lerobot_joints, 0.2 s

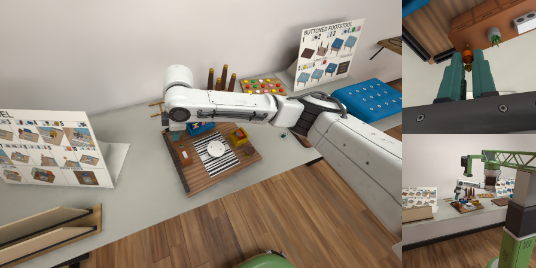R joints 37 64 -90 115 68 -89 -6, 802 167 115, 2 19 -98, -99 15 0, 14. Torso joints 411. Base. Head -20 57. Camera 508 171 558, 51 -18 -84, -34 -94 0
{"j1.pos": 36.6, "j2.pos": 64.2, "j3.pos": -89.9, "j4.pos": 114.8, "j5.pos": 67.7, "j6.pos": -89.4, "j7.pos": -5.5, "grip.pos": 15, "t1.pos": 410.8, "forward.pos": 0.0, "left.pos": 0.0, "turn_left.pos": 0.0, "pan.pos": -20.0, "tilt.pos": 57.4}

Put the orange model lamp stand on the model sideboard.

{"j1.pos": 36.7, "j2.pos": 64.2, "j3.pos": -89.9, "j4.pos": 114.8, "j5.pos": 67.6, "j6.pos": -89.4, "j7.pos": -5.6, "grip.pos": 5, "t1.pos": 410.8, "forward.pos": 0.1, "left.pos": 0.0, "turn_left.pos": 0.0, "pan.pos": -20.0, "tilt.pos": 57.4}
